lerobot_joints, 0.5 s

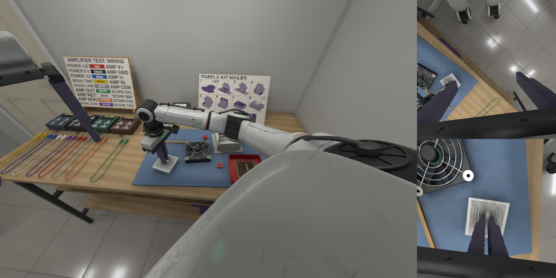R joints 61 30 -60 75 62 -97 13, 548 -214 44, 0 0 -100, -40 92 0, 7. L joints 126 11 -98 77 124 -97 66, 441 15 363, 0 0 -100, 0 100 0, 128. Torso joints 394. Base. Head -47 43. Camera 127 -60 548, 50 -53 -68, -73 -69 0
{"right_j1.pos": 61.5, "right_j2.pos": 29.8, "right_j3.pos": -59.7, "right_j4.pos": 75.4, "right_j5.pos": 62.3, "right_j6.pos": -97.2, "right_j7.pos": 13.4, "right_grip.pos": 5, "left_j1.pos": 125.5, "left_j2.pos": 10.6, "left_j3.pos": -98.4, "left_j4.pos": 76.7, "left_j5.pos": 124.2, "left_j6.pos": -96.8, "left_j7.pos": 65.7, "left_grip.pos": 100, "t1.pos": 393.9, "forward.pos": 0.0, "left.pos": 0.0, "turn_left.pos": 0.0, "pan.pos": -46.5, "tilt.pos": 42.9}

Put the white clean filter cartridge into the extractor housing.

{"right_j1.pos": 67.3, "right_j2.pos": 34.3, "right_j3.pos": -57.7, "right_j4.pos": 81.3, "right_j5.pos": 67.9, "right_j6.pos": -104.7, "right_j7.pos": 24.8, "right_grip.pos": 0, "left_j1.pos": 125.4, "left_j2.pos": 10.5, "left_j3.pos": -98.4, "left_j4.pos": 76.8, "left_j5.pos": 124.1, "left_j6.pos": -96.7, "left_j7.pos": 65.7, "left_grip.pos": 100, "t1.pos": 394.9, "forward.pos": 0.0, "left.pos": 0.0, "turn_left.pos": 0.0, "pan.pos": -46.5, "tilt.pos": 42.9}
